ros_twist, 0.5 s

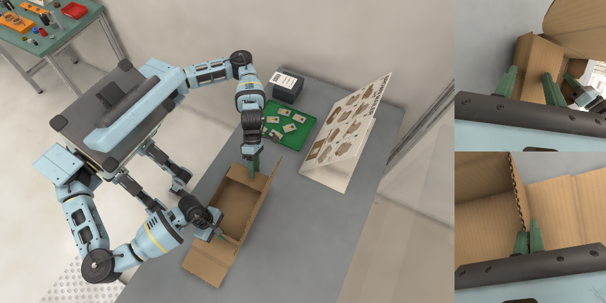R 597 -97 838, 45 6 -89, 11 -99 -1, 3. L 575 162 907, 38 -50 -78, 9 -81 57, 45. Base. Camera 814 -254 1864, -34 39 -86, 82 56 -7

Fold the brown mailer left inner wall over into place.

right_twist: {linear: {x: 0.000, y: 0.000, z: 0.000}, angular: {x: 0.00, y: 0.00, z: 0.00}}
right_gripper: {position: 0.000}
left_twist: {linear: {x: 0.004, y: -0.035, z: 0.005}, angular: {x: 0.00, y: 0.00, z: 0.00}}
left_gripper: {position: 0.045}
cmd_vel: {linear: {x: 0.000, y: 0.000}, angular: {z: 0.000}}
